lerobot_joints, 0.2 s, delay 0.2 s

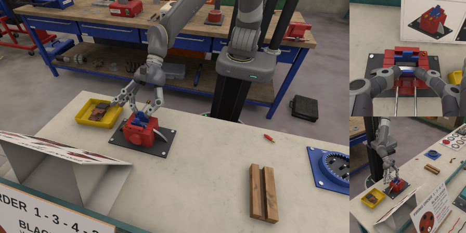R joints 5 23 -36 116 75 42 -31, 628 -278 132, 69 0 -73, 6 -100 6, 24, tips 0 -25 175, 30 107 171, 0 23 178, -30 105 172. Torso joints 733. Base. Camera 1037 27 610, -64 -27 -72, -38 92 0
{"j1.pos": 5.4, "j2.pos": 23.4, "j3.pos": -36.0, "j4.pos": 116.4, "j5.pos": 75.3, "j6.pos": 42.0, "j7.pos": -31.4, "grip.pos": 16, "thumb_x.pos": 0.0, "thumb_y.pos": -24.8, "thumb_z.pos": 175.4, "index_x.pos": 30.3, "index_y.pos": 106.9, "index_z.pos": 171.0, "middle_x.pos": 0.0, "middle_y.pos": 22.9, "middle_z.pos": 178.0, "ring_x.pos": -30.3, "ring_y.pos": 105.1, "ring_z.pos": 171.6, "t1.pos": 732.6, "forward.pos": 0.0, "left.pos": 0.0, "turn_left.pos": 0.0}

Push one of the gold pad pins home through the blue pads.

{"j1.pos": 2.9, "j2.pos": 16.2, "j3.pos": -37.3, "j4.pos": 123.1, "j5.pos": 76.6, "j6.pos": 34.6, "j7.pos": -35.2, "grip.pos": 17, "thumb_x.pos": 0.0, "thumb_y.pos": -25.1, "thumb_z.pos": 175.3, "index_x.pos": 30.3, "index_y.pos": 122.7, "index_z.pos": 158.8, "middle_x.pos": 0.0, "middle_y.pos": 24.2, "middle_z.pos": 178.0, "ring_x.pos": -30.3, "ring_y.pos": 122.6, "ring_z.pos": 158.3, "t1.pos": 732.5, "forward.pos": 0.0, "left.pos": 0.0, "turn_left.pos": 0.0}
